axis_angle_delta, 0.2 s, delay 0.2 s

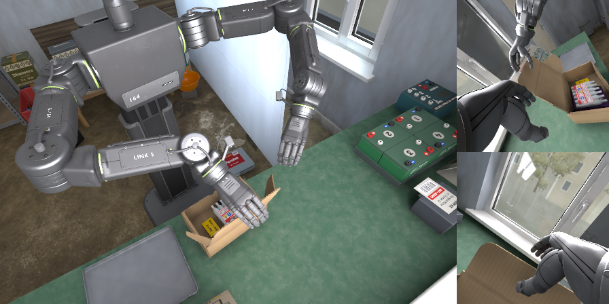R 628 11 1044, 30 25 -92, 95 0 31, 57, tips 13 4 104, 18 74 105, 4 75 105, -11 75 102, -24 77 91. L 542 197 1022, 8 -17 -98, -48 85 -19, 50, tips 13 -8 104, 18 -71 105, 3 -71 105, -10 -71 102, -23 -73 92. Base. Camera 871 -189 1616, -56 34 -75, 59 81 -8

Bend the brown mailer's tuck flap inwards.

right position: -1.5 0.1 -3.9; rotation: 0.01 -1.00 -0.01 5.0; gripper: 5.7; thumb: 0.0 0.0 0.0; index: 0.0 0.0 0.0; middle: 0.0 0.0 0.0; ring: 0.0 0.0 0.0; little: 0.0 0.0 0.0
left position: -0.1 -0.1 0.1; gripper: 5.0; thumb: 0.0 0.0 0.0; index: 0.0 0.0 0.0; middle: 0.0 0.0 0.0; ring: 0.0 -0.1 0.0; little: 0.0 0.0 0.0
